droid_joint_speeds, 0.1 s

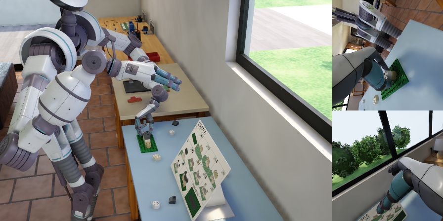R joints 19 61 32 126 -109 72 -111, 574 -440 630, 49 63 -60, 85 -52 14, 119, tips 21 -14 152, 30 130 154, 6 130 155. L joints 53 62 -82 112 108 -56 -139, 375 159 41, 21 -51 -84, 92 40 -1, 16, tips 18 -32 153, 23 -82 154, 9 -56 78. Torso joints 546. Base. Camera 771 -1630 1135, -13 88 -46, 99 15 0

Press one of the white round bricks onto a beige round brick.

[0.00, 0.00, -0.01, 0.00, 0.00, 0.00, 0.00, 0.00, 0.000, 0.000, 0.000, 0.000, 0.000, 0.000, 0.000, 0.000, 0.000, 0.01, 0.02, 0.01, 0.04, 0.01, -0.02, 0.03, 0.80, 0.008, 0.048, 0.001, -0.005, -0.053, 0.002, 0.000, 0.005, 0.036, 0.001, 0.000, 0.000, 0.00]
